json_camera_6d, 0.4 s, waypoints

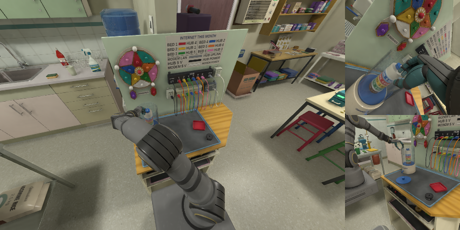R -190 6 716, 12 40 91, 29 -89 36, 21, tips 13 23 105, 18 56 106, 4 56 105. Base. Head -18 44. Camera 765, 0 -72 -69
{"arm": {"position": [-0.190, 0.006, 0.716], "rotation": [-0.949, -0.219, 0.225, 0.290, -0.889, 0.355], "gripper": 0.021, "thumb": [0.013, 0.023, 0.105], "index": [0.018, 0.056, 0.106], "middle": [0.004, 0.056, 0.105]}, "base": [0.000, 0.000, 0.000], "head": [-0.315, 0.768]}

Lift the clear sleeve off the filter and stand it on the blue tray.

{"arm": {"position": [-0.191, 0.021, 0.731], "rotation": [-0.950, -0.218, 0.224, 0.288, -0.889, 0.356], "gripper": 0.003, "thumb": [0.013, 0.033, 0.105], "index": [0.018, 0.046, 0.106], "middle": [0.004, 0.047, 0.105]}, "base": [0.000, 0.000, 0.000], "head": [-0.313, 0.768]}
